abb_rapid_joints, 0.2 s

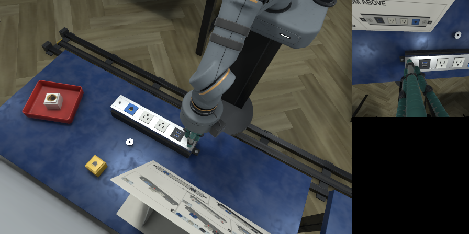R joints 18 -25 44 98 -11 44 -47, 606 -5 79, 1 0 -100, 66 -75 1, 22. Torso joints 777. Camera 916 53 751, -46 -18 -87, -49 87 8
MoveAbsJ [18.3,-24.6,44.3,97.6,-11.4,43.8,-46.6], vmax, fine, tool0;
g_MoveTo 22.4;
Set_torso [777.2];

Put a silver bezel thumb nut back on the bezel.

MoveAbsJ [15.4,-20.5,44.0,98.5,-10.8,43.1,-19.1], vmax, fine, tool0;
g_MoveTo 16.8;
